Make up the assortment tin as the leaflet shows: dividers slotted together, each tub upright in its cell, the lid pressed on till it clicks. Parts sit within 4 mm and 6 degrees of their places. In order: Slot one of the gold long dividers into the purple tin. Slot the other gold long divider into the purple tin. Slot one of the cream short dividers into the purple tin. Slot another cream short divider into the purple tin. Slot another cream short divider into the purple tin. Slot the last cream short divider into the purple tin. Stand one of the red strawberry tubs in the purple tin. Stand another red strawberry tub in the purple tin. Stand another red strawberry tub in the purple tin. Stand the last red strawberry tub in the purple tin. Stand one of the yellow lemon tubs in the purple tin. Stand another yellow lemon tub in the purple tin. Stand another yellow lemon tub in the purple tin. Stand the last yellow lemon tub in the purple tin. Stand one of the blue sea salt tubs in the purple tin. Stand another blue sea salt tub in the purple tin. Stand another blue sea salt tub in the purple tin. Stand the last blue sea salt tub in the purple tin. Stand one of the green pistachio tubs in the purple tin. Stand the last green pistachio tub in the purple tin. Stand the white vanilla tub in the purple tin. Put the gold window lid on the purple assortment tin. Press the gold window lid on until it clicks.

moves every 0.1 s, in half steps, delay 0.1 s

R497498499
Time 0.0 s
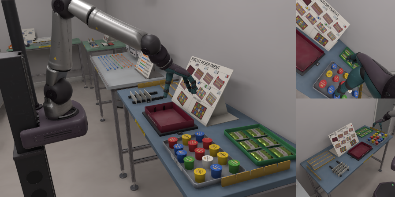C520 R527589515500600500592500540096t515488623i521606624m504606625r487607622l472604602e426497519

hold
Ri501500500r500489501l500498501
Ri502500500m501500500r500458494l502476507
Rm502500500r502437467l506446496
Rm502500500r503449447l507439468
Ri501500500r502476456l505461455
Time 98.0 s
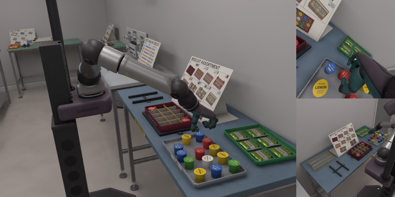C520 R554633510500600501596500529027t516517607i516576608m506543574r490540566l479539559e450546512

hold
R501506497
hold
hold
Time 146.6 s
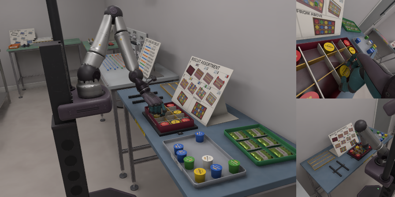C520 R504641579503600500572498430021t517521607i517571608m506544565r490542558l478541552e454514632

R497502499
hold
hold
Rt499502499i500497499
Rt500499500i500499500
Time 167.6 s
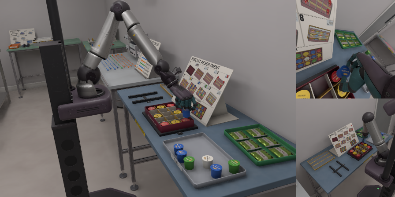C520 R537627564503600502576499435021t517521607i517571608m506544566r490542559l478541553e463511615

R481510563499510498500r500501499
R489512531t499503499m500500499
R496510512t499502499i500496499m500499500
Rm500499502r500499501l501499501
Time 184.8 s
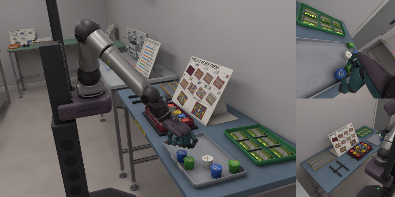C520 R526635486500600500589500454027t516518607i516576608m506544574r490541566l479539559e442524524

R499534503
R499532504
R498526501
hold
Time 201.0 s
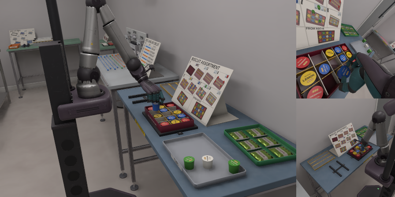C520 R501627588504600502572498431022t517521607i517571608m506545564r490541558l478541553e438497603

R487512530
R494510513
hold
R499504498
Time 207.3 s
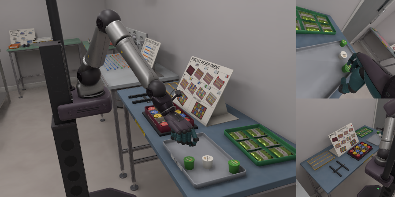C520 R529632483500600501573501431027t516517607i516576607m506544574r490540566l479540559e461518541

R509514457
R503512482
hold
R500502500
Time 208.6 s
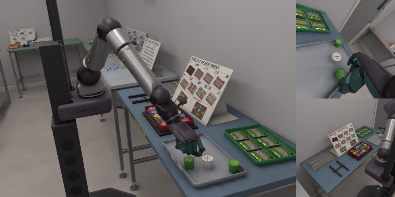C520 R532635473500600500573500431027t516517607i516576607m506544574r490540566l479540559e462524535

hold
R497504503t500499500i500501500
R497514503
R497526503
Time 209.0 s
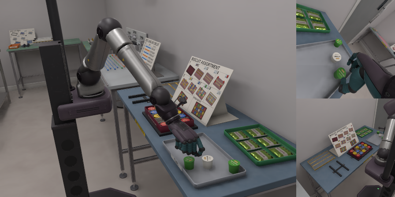C520 R532636473500600500573500431028t516517607i516577607m506544574r490540566l479540559e462524535

R497534503
R496532501
R496524501
R498514501
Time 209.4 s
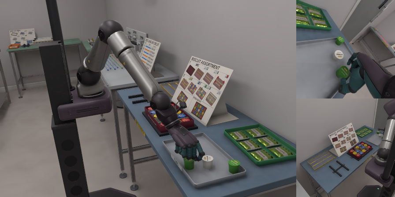C520 R531641473500600500573500431029t516516607i516577607m506544574r490540566l479540559e463527533

hold
hold
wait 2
Rt500506499i500495500
hold
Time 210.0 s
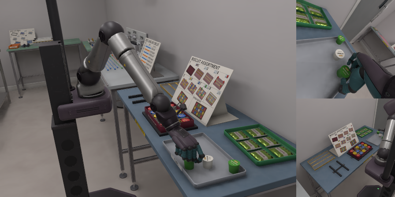C520 R531642473500600500573500431029t516516607i516577607m506544574r490540566l479540559e464528533

Ri500495500
Ri500495500
Rt500497500i500499500
Rt500500499i500498499m500500499r500500499l500500499
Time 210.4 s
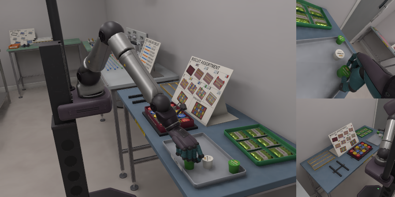C520 R532642473500600500573500431022t516521607i517571607m506544574r490540566l479540559e464528533

Rt500502499i500498499m500500497r500500497l500500497
Rt500504499i500497499
Ri500496500m500500497r500500497
Ri501495499m500500497r500500497l501501498
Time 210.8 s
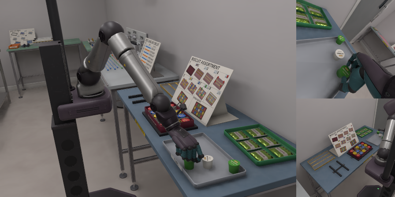C520 R531642473500600500573500431021t516521606i517572607m506544571r490540563l479540557e464528533

R498490501m500500497l501501498
R497476503m500500497r500500497l500501498
R496450506
R494422515m500500497r500501498l500500498
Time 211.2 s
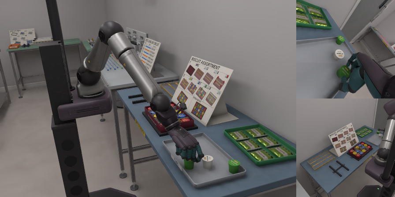C520 R531640473500600500573500431021t517521606i517571608m506544567r490540560l479541554e463526534

R489416542
R479430581
R468454618499500498500t500503499m500501499r499501499l500501499
R461476644
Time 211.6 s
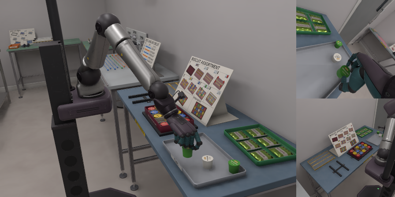C520 R530629481500600500573500431021t517521606i517571608m506544565r491541559l479541553e459516544

R460488657501500497500
R457496662
R457498662
R455500663502502499500
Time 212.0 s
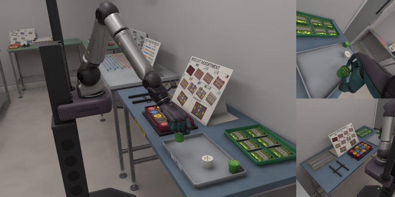C520 R524627502502600500573499431022t517521607i517571608m506545564r490542558l478542552e458508557

R455498663
R455498663504502499500
R456498660e474478625
R458500653503500497500e467482616
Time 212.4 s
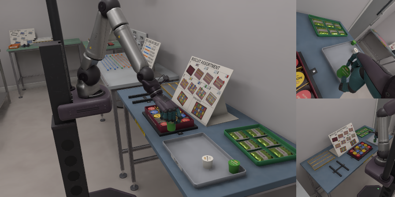C520 R517627531503600501572499431022t517521607i517571608m506545564r490542558l478542552e456502582

R461500648e461488610
R461504644e457492605
R464506632e459496592
R472512604e470500569
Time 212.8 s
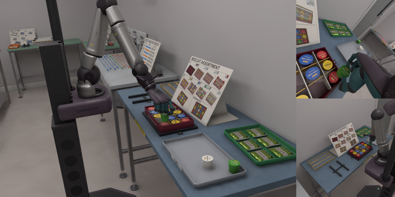C520 R511627554504600502572498431022t517521607i517571608m506545564r490542558l478542552e450500599

R479512570502502499500
R489514535
R494510515
hold
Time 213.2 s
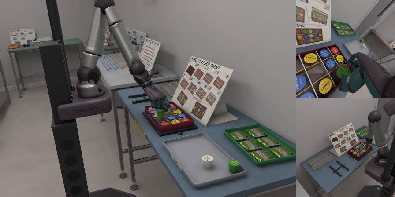C520 R508629566504600502571498430022t517521607i517571608m506545564r490542558l478542552e448500604

R498504501
hold
hold
hold
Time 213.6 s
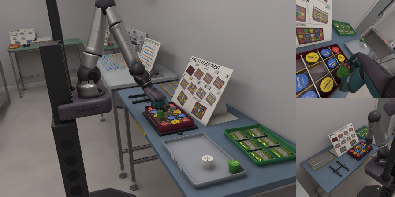C520 R508630566504600502571499430022t517521607i517571608m506545564r490542558l478542552e449501604

hold
hold
hold
R499500496
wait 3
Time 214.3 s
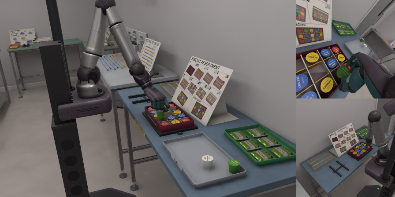C520 R508630566504600502571499430022t517521607i517571608m506545564r490542558l478542552e449501604

hold
R499508498498500501500
R499518498499498503500
R499532498
R500542500
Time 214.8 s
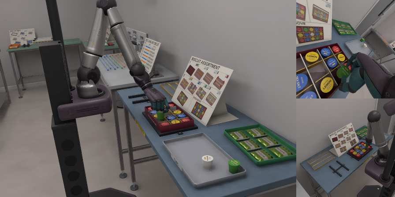C520 R508632566503600502572499430022t517521607i517571608m506545564r490542558l478542552e452502603

R498546501500500500500
R498546501
R498538501
R500528500
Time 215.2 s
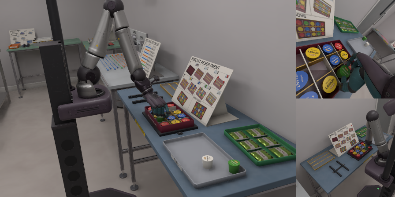C520 R508639566503600501572499430022t517521607i517571608m506545564r490542558l478542552e461505600

R500516500
hold
R497502499
hold
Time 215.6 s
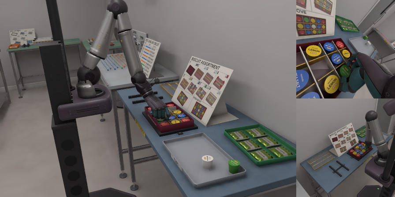C520 R508641566503600502572499430022t517521607i517571608m506545564r490542558l478542552e464506599

hold
Rt499502499i500496499
Rt500501500i500499500
Rt500499500i500501500
Rt499496500i500503500
Ri500504500
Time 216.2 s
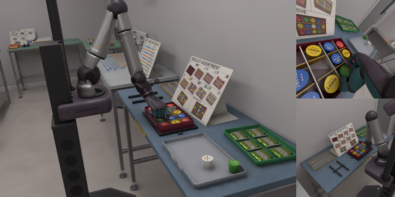C520 R508641566503600502572499430022t517521607i517572608m506545564r490542558l478542552e464506599

hold
R497498499t499498500
R497486499
R501470496
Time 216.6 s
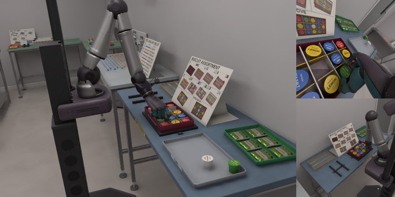C520 R508641566503600502572499430027t516518607i517575608m506545564r490542558l478542552e463506599

R513452477t500499500
R528444451t501500500m500499505r500499504l500498503
R547452419500500500500t500501500m500499507l500499503
R561466393t500501500m500499507l500498505
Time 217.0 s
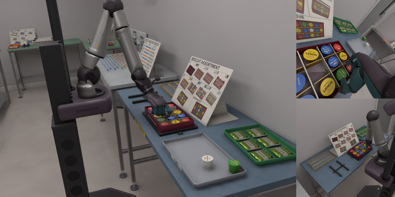C520 R510634562503600501572499431028t516517607i517575608m506544567r490541560l478540554e457503598

R572482375m500500505r500500502l501499504
R578492367499500503500i499500500r500500502l501499504
R581496363m500500502r500500502l501500502
R581498363r500500502
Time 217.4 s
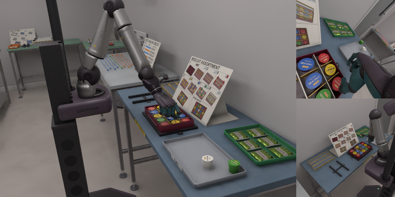C520 R522632543502600501572499431027t516518607i516575608m506544573r490541563l479539559e464506587

R579498364r500500502l500500501
R579498364
R579498364
R579498364498498501500
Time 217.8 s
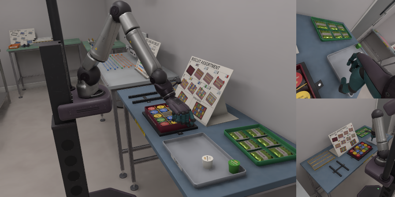C520 R535631522501600501572500431026t516518607i516575608m506544574r490541565l478539560e472512573

R579498364
R580498366
R580498366
R580498366
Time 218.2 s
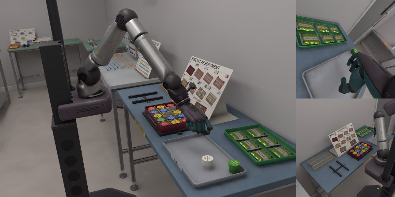C520 R548632500500600501573500431026t516518607i516575608m506544574r490541565l478539560e480522561

R578498367
R576500369e547606432
R574504374498500501500e543616433
R570508386e537624433
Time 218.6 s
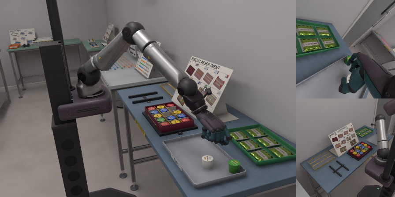C520 R561632479500600501573501431026t516518607i516575608m506544574r490541565l478539560e487538549

R555512412e525610441
R537514439
R519512468
R508510487
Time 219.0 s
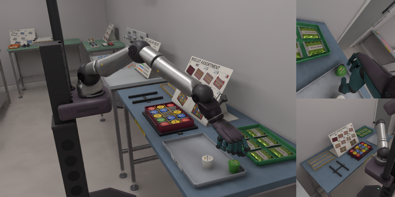C520 R569634465499600501573501431026t516518607i516575608m506544574r490541565l478539560e490551542

R501506497
hold
hold
hold
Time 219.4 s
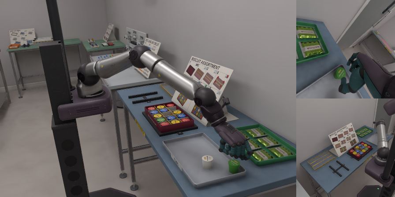C520 R571635463500600500573500431026t516518607i516575608m506544574r490541565l478539560e491554541

hold
hold
hold
R497496503
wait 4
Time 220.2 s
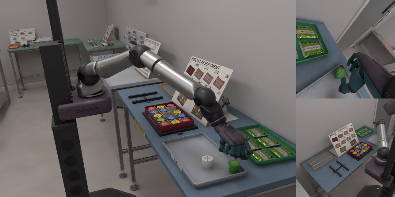C520 R570635464500600500573500431026t516518607i516575608m506544574r490541565l478539560e491554541

R497506503t500498500i500502500
R497514503
R497526503
R497534503499498498500
R496532501
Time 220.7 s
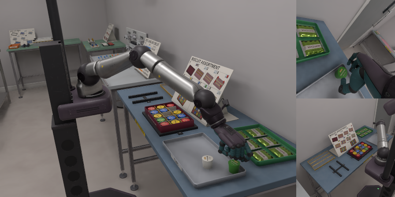C520 R570638464500600500573500431029t516516607i516577608m506544574r490541565l478539560e491555541

R496526501
hold
hold
hold
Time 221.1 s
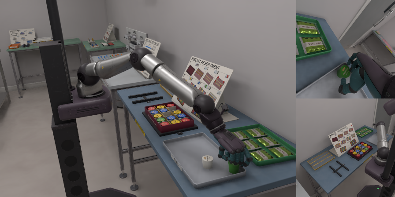C520 R570642464500600500573500432029t516516607i516577608m506544574r490541565l478539560e491557540

hold
Rt500505500i500495500
hold
Ri501495500
Rt501503500i501495500
Ri501495500
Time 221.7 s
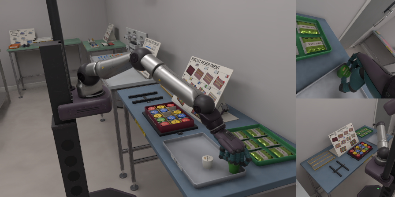C520 R570642464500600500573500432022t516520607i517573608m506544574r490541565l478539560e491557540

Rt500498499i500499499
Rt500501499i500498499m500500498r500500499l501500499
Rt499503499i500498499m500500497r500500497l501500497
R498490501t500504499i500497499m500500497
R498476501t500504499i501495499m500500497r500500497l501500497
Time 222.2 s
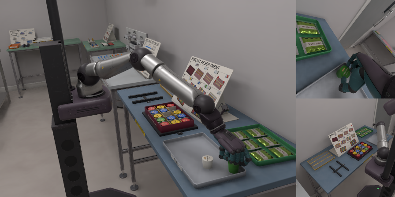C520 R570642464501600500573500432022t516520607i517571607m506544572r490541564l479539559e491557540

R497452503m500500497r500500497l501500497
R495424510m500500497
R486416534m500500497r500500497l500500498
R473426572
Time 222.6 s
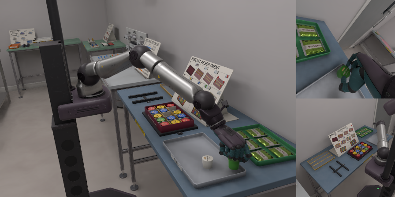C520 R570635465501600500573499432021t517521607i517571608m506544568r490541560l479539555e490550542

R463450611m500500497r500501498l500501498
R453472638500502500500
R449488650
R446494653502502499500
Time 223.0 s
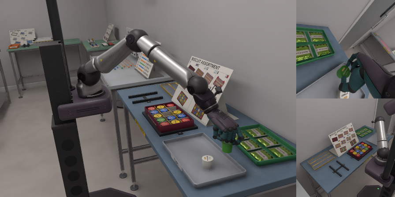C520 R566627478501600500573499432021t517521607i517571608m506544565r490541558l479540553e488536552

R446498655m500501499r500501499l500501499
R446498655
R445498657
R445498657502500499500
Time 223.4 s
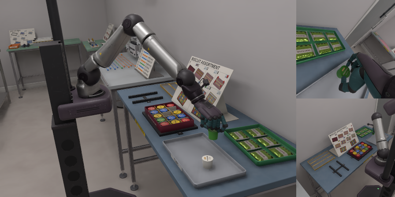C520 R557627506502600500572499431022t517521607i517571608m506545564r490542557l478541552e482520572

R446498655
R446500655
R446500655
R446500655
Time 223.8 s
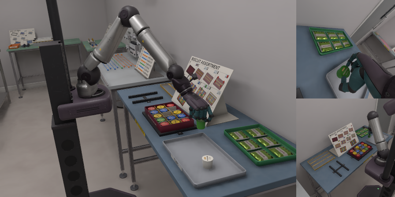C520 R549627530503600501572499431022t517521607i517571608m506545564r490542557l478541552e476514591

R448498654502500499500
R448498652
R448498652502502499500
R446498655
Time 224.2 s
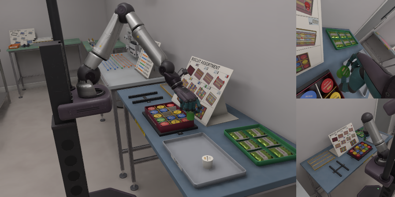C520 R541627555503600501572499431022t517521607i517571608m506545564r490542557l478541552e468512612

R446500655
R448500654
R451502649501500497500e394546639
R453504642e390552625
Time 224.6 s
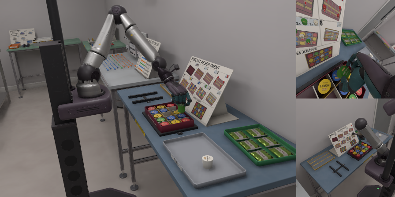C520 R532627579503600502572499430022t517521607i517571608m506545564r490542557l478541552e453517636

R458506621e401550602
R467508591e427540571
R479512558
R491512528
